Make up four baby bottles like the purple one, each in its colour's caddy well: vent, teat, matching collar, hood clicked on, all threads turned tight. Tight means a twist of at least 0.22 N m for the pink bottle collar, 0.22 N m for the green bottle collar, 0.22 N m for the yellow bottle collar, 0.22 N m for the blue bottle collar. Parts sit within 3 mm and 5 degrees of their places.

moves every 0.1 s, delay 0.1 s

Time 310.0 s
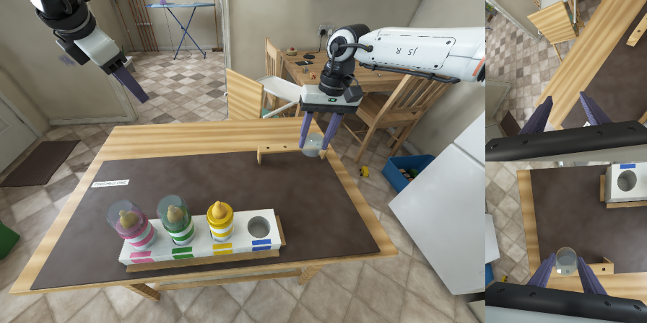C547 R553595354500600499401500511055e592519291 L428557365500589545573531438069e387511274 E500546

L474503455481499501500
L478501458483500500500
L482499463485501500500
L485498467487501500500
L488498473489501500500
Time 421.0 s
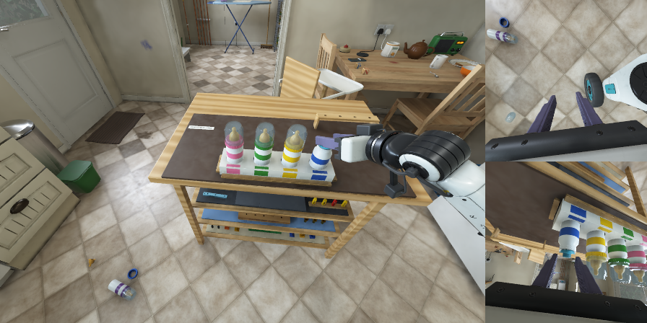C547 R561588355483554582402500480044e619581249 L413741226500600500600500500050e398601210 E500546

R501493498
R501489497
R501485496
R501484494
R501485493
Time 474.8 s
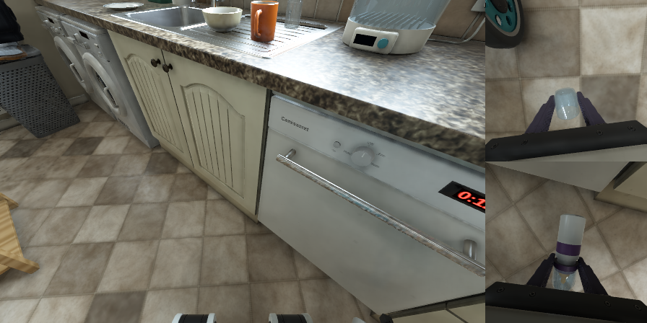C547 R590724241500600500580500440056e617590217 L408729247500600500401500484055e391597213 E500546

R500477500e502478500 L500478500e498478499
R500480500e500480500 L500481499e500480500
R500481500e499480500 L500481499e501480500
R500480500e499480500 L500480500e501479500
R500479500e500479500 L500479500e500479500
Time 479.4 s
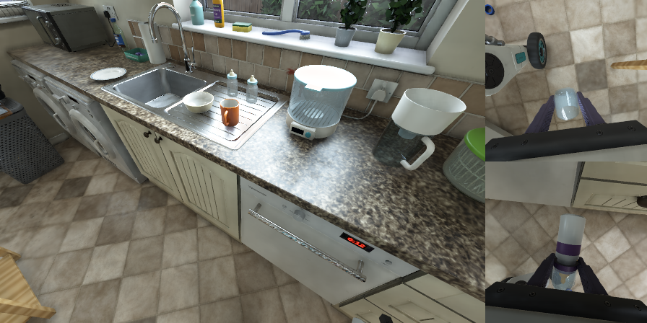C547 R590725241500600500580500440056e616591217 L409730247500600500401500484055e392598213 E500546

L500499500 B500500428
B500500424
R500499500 B500500423
L500500501500501500500 B500500423
B500500425
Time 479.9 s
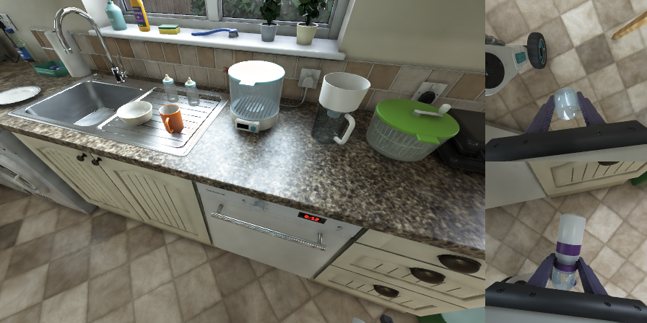C547 R590725240499600500580500440056e616591220 L409730247500600500401500484055e392598210 E500546

L500500500 B500500429
B500500435
B500500443
B500500451
B500500461
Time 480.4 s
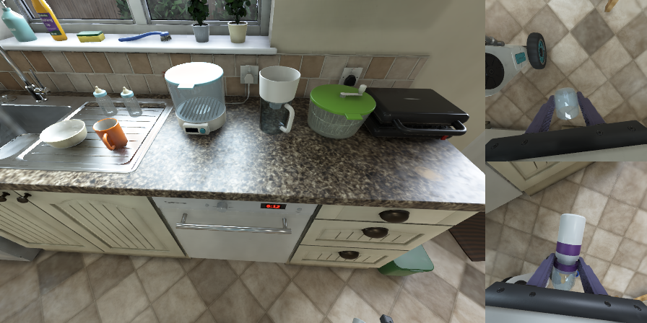C547 R590725240499600500580501440056e616590219 L409730247500600500401500485055e392598211 E500546

B500500472
R499500501 L499500499 B500500484
L499500499500499500500 B499500494
B493500499
B484500501
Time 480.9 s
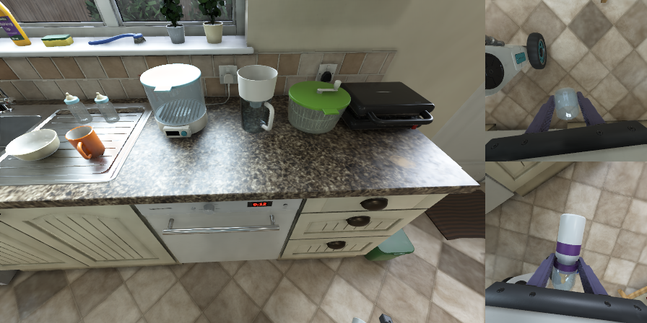C547 R590725240500600500580500440056e616591217 L408730246500600500401500484055e392597213 E500546

B473500501
B463500500
B454500500
B447500500
B441500500
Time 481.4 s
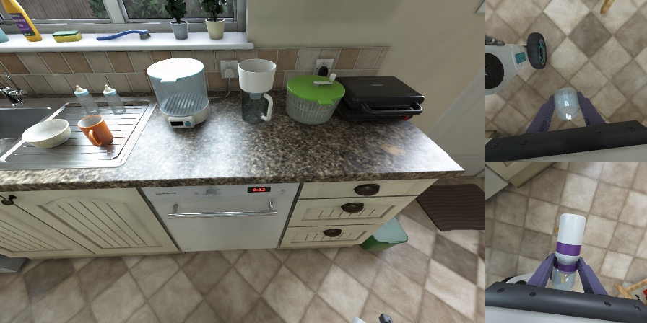C547 R590725240500600500580500440056e616591217 L408730246500600500401500484055e392597213 E500546

B436500500
B434500500
B433500500
B434500500
B435500501
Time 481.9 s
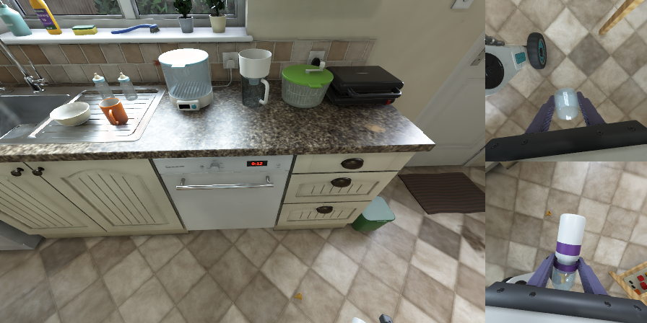C547 R590725241500600500580500440056e616591220 L408730247500600500401500484055e392597217 E500546

B439500501
B445500500
L500500500 B452500500
B459500500
B468500500
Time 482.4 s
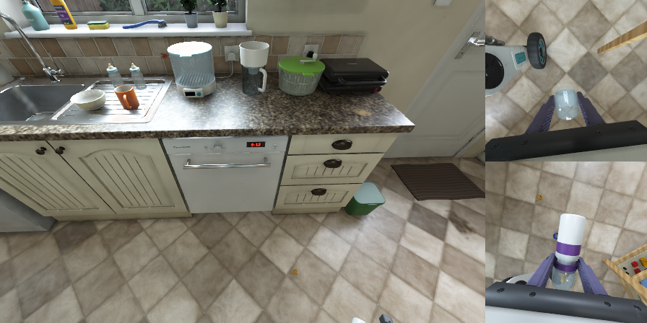C546 R590725241500600500580501440056e616591217 L408730247500600500401500484055e392598213 E500546

B478500500
B489500500
hold
hold
R501500503500506500500 L498499501500494500500 B500500500
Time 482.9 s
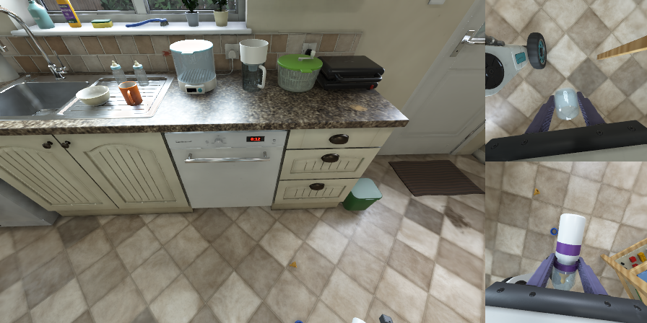C547 R590725241500600500580500440056e616591217 L408730247500600500401500484055e392597213 E500546

R503499506500515500500 L497497502500486500500
R505497511500527500500 L495495505500474500500
R507496516500538500500 L492493508500463500500
R507495518500542500500 L492491510500459500500
R506493519500541500500 L494490510500459500500e507502488
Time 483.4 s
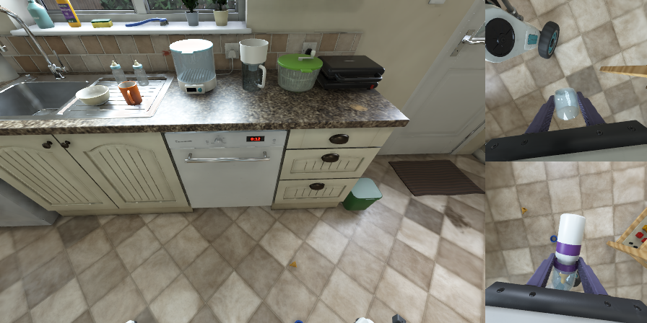C547 R593723246500600500544500410056e615591215 L405728249500600500418500442055e392597211 E500546

R506492518500539500500 L495489511500460500500e509503487
R506492518500537500500 L495489510500461501500
R505491516500535500500 L498489512501463501500
R503490517501534500500 L499488512501464500500
R501489522502534500500 L501487513500465500500
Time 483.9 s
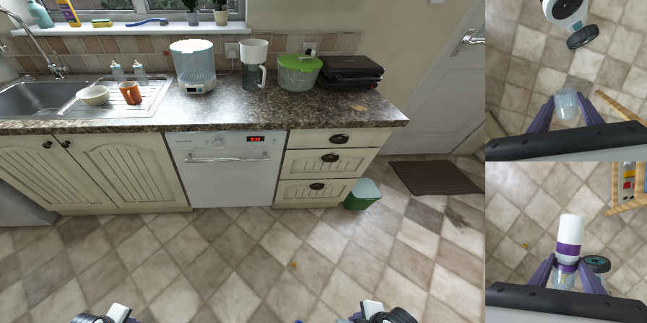C547 R596719256499600500474500403056e614592213 L404721256500600500479500402055e396599205 E500546

R498488527504534501500 L504487515501465500500
R492485535508534503500 L508486522503464499500e519510494
R488482543511533504500 L512485530506463497500e523512495
R485478550513532506500 L516483540508463495500e526513499
R482475554514531508500 L519481548510463493500
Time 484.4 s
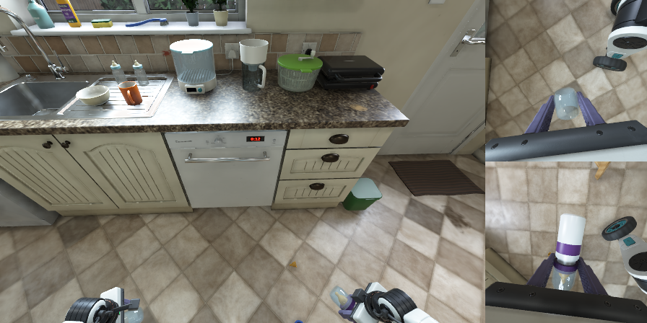C547 R591709278497599517417507444056e608597209 L409712271503600509552506415055e407604201 E500546

R481471556516528509500 L522478553512464491500
R481467556517524509500 L523475556514466489500
R482464553516518509500 L522471556515470488500e531512506
R483463551516513508500 L521468554514475488500e529510507
R486463547515507506500 L518466549514482489500e522507506
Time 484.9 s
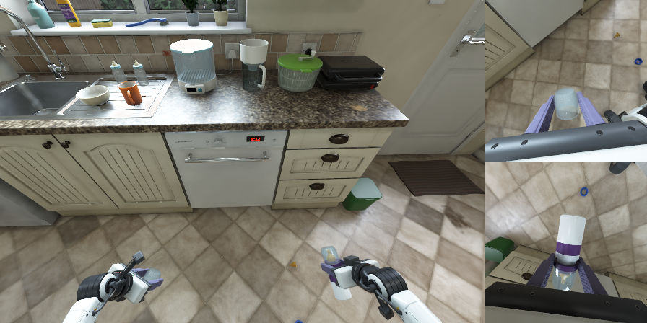C547 R581691307493588547401502483056e598603207 L420698300511593536592504461055e423611205 E500546

R489462542514502504500 L515464544514488490500e515504505
R490461539513500503500 L513462537514494493500
R490461537513500502500 L510461532514498495500
R491459536513500502500 L508461528513500496500
R491457535513500502500 L507459527513501496500
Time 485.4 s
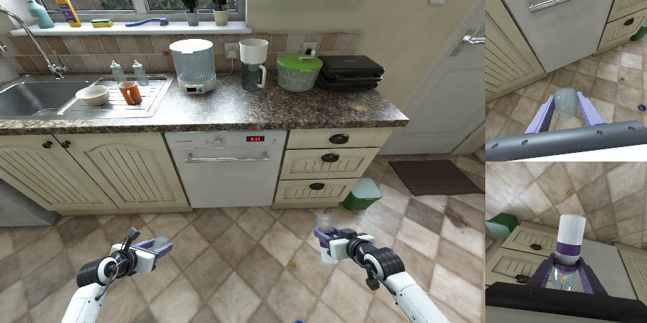C547 R576673326490575565401500485056e596605210 L427679318517580558596500472055e427612206 E500546

R492456534513500502500 L508456526514501496500
R492455533513500502500 L507455525514500496500
R492454531512500502500 L506454524513500497500
R492453530512500502500 L506452523513500497500e502501503
R493452528513500502500 L506450521513500496500e502501503
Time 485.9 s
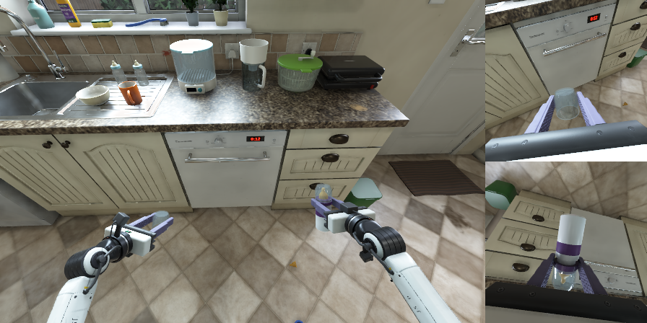C547 R572645346488556582401500485056e593607217 L431652333522560577596500472055e426612207 E500546

R494451527513500502500 L505449519513500496500e500501503
R494450526513500502500e489505514 L504447518513500496500e498501504
R494450524512500502500e484507514 L504446517514500496500e498500505
R495448522512500502500e488504515 L503444515514500496500e498501506
R496447521512500501500e487504516 L502443513514500496500e498501508
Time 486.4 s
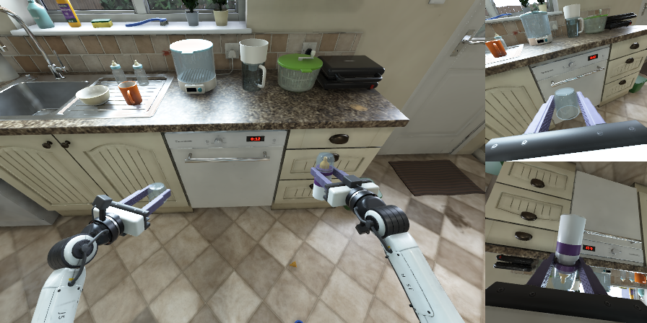C547 R569621359486537592401500485056e589609223 L433626341525540588596500472055e426612208 E500546

R496447519512500501500e485504517 L501442512513500496500
R496446518512500502500e489502518 L500442510513500496500
R497446516512500502500e495500519 L500447508512500497500
R498447514512500502500 L499455506510500497500
R499452511511500502500e489500518 L499463504508500498500
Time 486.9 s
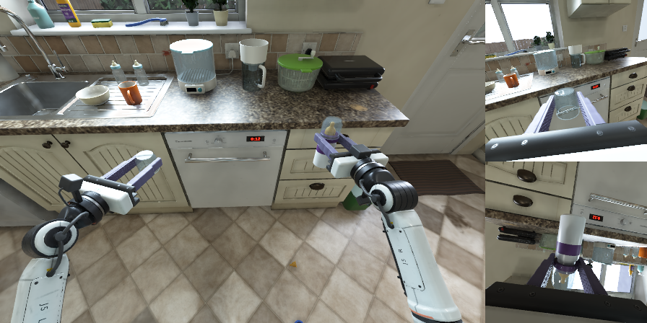C547 R567589369485513598401500485056e583610235 L433593347528516595596500472055e425613215 E500546

R499458509509500501500 L499471502507500499500
R499466506507500501500 L499481502505500499500
R500474505506500501500 L500489501503500499500
R500483503504500501500 L500495500
R500489502 L500498500
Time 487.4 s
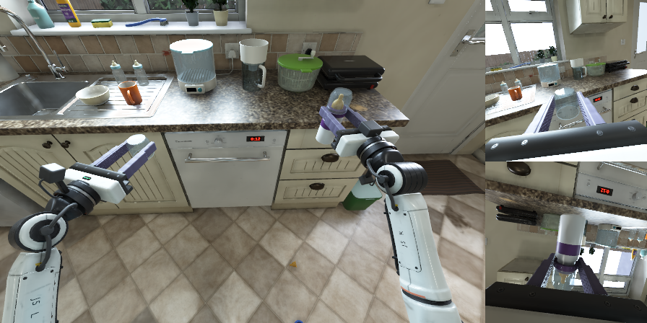C547 R567573373485501599401500485056e580610241 L433584348528508596596500472055e424613217 E500546

R500495500501500500500
R500499500
hold
hold
B500500499
B500500494
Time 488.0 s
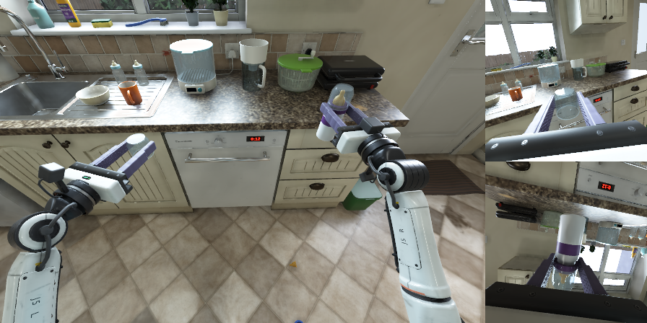C547 R567571373485500599401500485056e580610242 L433584348528508596596500472055e424613217 E500546

B500500487
B500500480
B500500473
R501500499500501500500 B500500467
L501500500 B500500461
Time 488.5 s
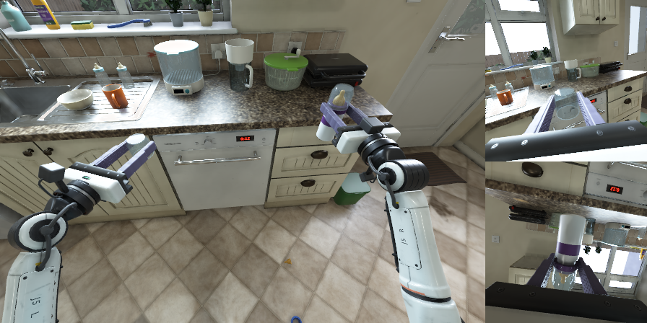C547 R567571373485500599401500485056e580610243 L433584348528508596596500472055e424613216 E500546

B500500455
R501500500 B500500449
B500500444
L501500500500501500500 B500500439
B500500435
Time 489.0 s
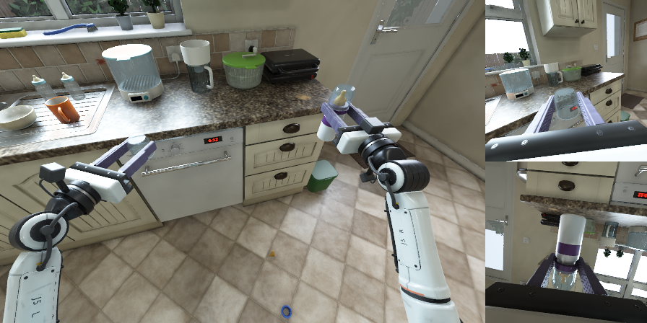C547 R567571373486500599401500486056e579610244 L433584348528508596596500472055e424613215 E500546

B500500431
B500500427
B500500423
R501499500 B500500421
B500500419
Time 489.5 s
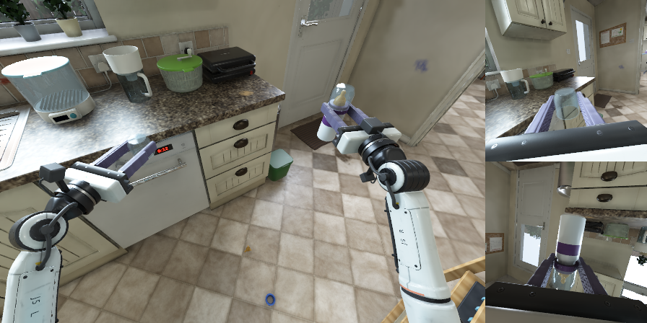C547 R567571373486500599401500486056e580610242 L433584348529508596596500471055e424613217 E500546

B500500417
B500500416
B500500416
L500500500 B500500416
B500500416
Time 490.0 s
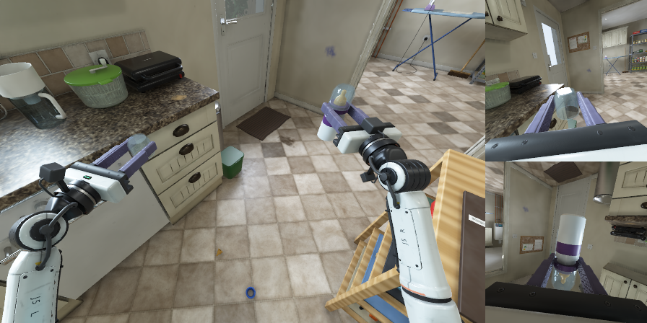C547 R567571373486500599401500486056e580610242 L433584348529508596596500471055e424613217 E500546

B500500417
B500500420
B500500422
B500500425
B500500428
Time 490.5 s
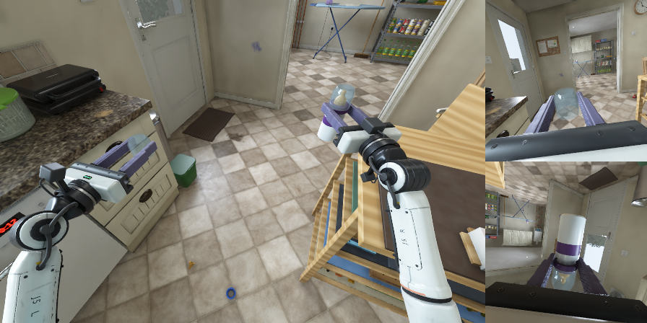C547 R567571373486500599401500486056e579610244 L433584348528508596596500471055e424613215 E500546

B500500431
R499500500 B500500435
B500500441
B500500446
B500500451
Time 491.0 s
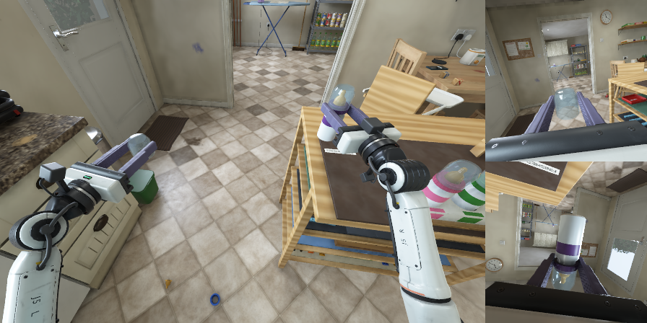C547 R567571373486500599401500486056e580610242 L433584348528508596596500471055e424613217 E500546

L499499499 B500500457
B500500463
R499500500 B500500469
B500500475
R499500501 B500500482
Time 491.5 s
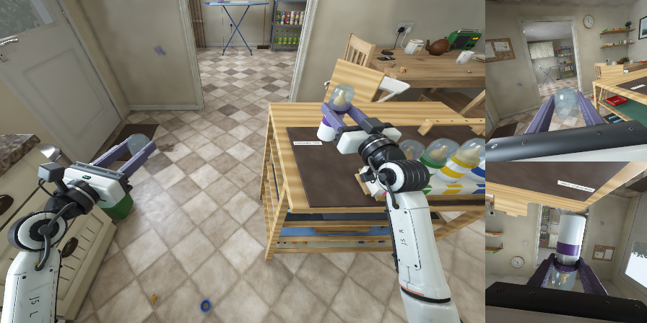C547 R567571373486500599401500486056e579610242 L433584348528508596596500471055e424613217 E500546

R498500501 L499500499 B500500489
hold
R500499500 L499500500
hold
hold
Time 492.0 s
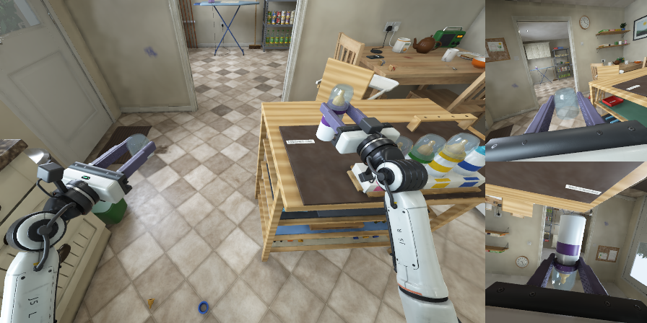C547 R567571373486500599401500486056e579610242 L433584348529508596596500471055e424613217 E500546

hold
R499502505
R497505511
R494509520
R491512528e486497519
R490514532e481496522
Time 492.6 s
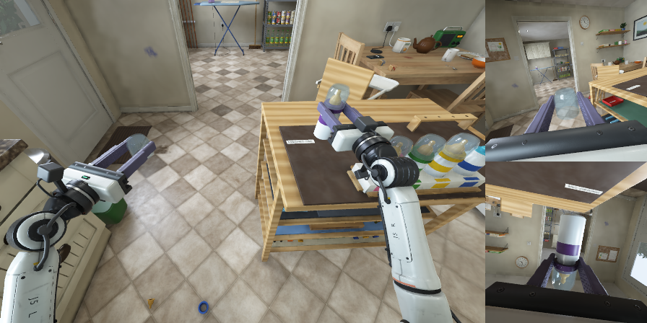C547 R566573378486500599401500486056e578609245 L433584348528508596596500471055e424613217 E500546

R490515533
R491515532
R491515532e486491523
R491516532e487490523
R492516531
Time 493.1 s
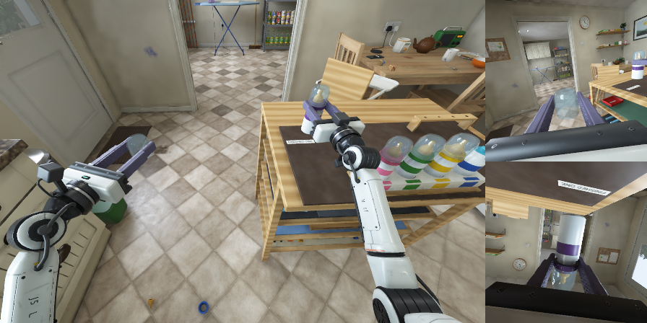C547 R560582397486500599401500486056e569604260 L433584348528508596596500471055e424613217 E500546

R494517526
R496517520
R498516515
R499512512
R500508508
